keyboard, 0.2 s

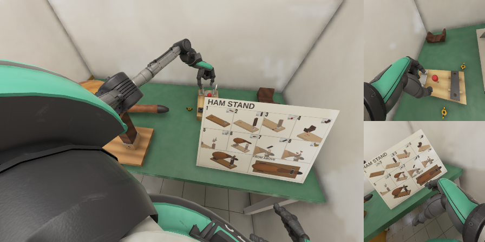R 229 502 24, -54 45 71, 79 -1 61, 96, tips 15 -12 123, 21 106 124, 4 106 125, -13 107 122, -28 104 102. L 112 445 595, 11 98 -20, -89 1 -45, 29, tips 15 -16 124, 16 -76 125, 6 -44 73, -10 -40 65, -22 -39 59. Base. Head 37 49. Camera 599, -2 78 63, 100 3 0

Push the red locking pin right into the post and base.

L> d9 f4 s1 e1 j1 x2 thumb 0 -1 0 middle 0 1 1 ring 0 0 1
